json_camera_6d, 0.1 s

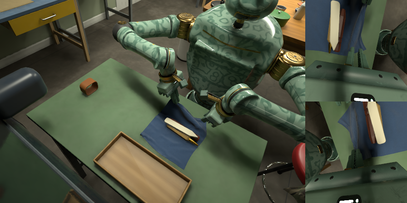R 99 -6 779, 29 69 66, -64 65 -40, 2. L 211 65 724, -23 34 91, 63 -66 41, 12. Base. Camera 1505, 7 -64 -76
{"right": {"position": [0.099, -0.006, 0.779], "rotation": [0.710, 0.304, -0.636, -0.641, 0.653, -0.403], "gripper": 0.002}, "left": {"position": [0.211, 0.065, 0.724], "rotation": [-0.738, -0.672, 0.059, 0.632, -0.659, 0.408], "gripper": 0.012}, "base": [0.000, 0.000, 0.000]}

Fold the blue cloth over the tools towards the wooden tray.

{"right": {"position": [0.110, -0.004, 0.799], "rotation": [0.722, 0.294, -0.627, -0.642, 0.623, -0.446], "gripper": 0.001}, "left": {"position": [0.222, 0.057, 0.737], "rotation": [-0.726, -0.685, 0.064, 0.633, -0.629, 0.451], "gripper": 0.024}, "base": [0.000, 0.000, 0.000]}
